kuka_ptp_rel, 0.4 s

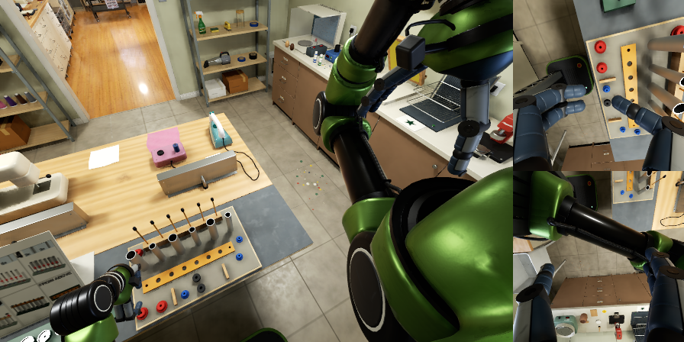R joints 28 79 128 20 115 -14, 234 -345 1586, 0 0 -100, 100 0 0, 126, tips 0 -75 146, 12 74 147, -12 74 147. L joints 1 -16 137 11 -84 164, 392 200 1069, -2 1 -100, 95 -31 -2, 33, tips 0 26 130, 12 -24 131, -12 -24 131. Torso joints 779. Base. Head -26 48. Camera 104 -41 1783, 60 -29 -75, -44 -90 0

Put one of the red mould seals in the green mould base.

R: PTP_REL {A1 0.27, A2 -0.12, A3 -0.08, A4 0.18, A5 0.21, A6 -0.10}
L: PTP_REL {A1 -0.25, A2 0.05, A3 -0.02, A4 -0.19, A5 -0.01, A6 0.19}
L: GRIP(33.3)
SET_base({forward -1.7, left -10.8, turn_left -0.21})
